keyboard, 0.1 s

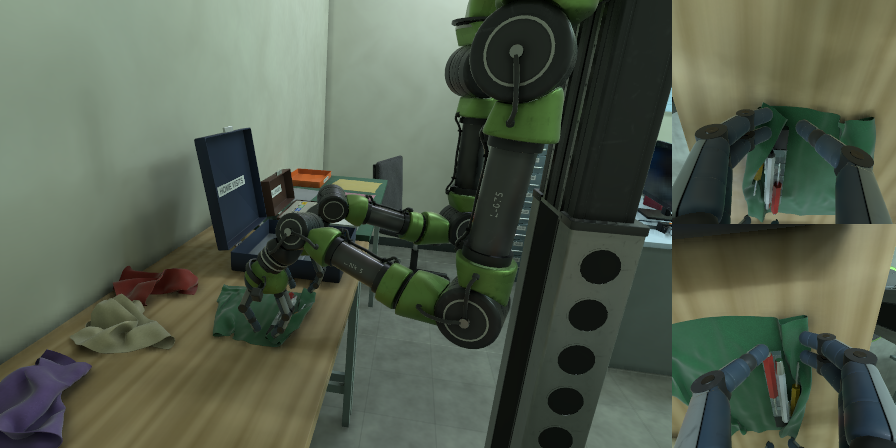R -66 491 988, 0 100 0, 99 0 -17, 33, tips 0 -25 146, 12 25 147, -12 25 147. L -126 493 784, 0 100 0, -98 0 18, 25, tips 0 22 145, 12 -21 146, -12 -21 146. Base. Camera 1356, 1 31 95, 100 -5 0

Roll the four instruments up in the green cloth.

R> f4 L> f4
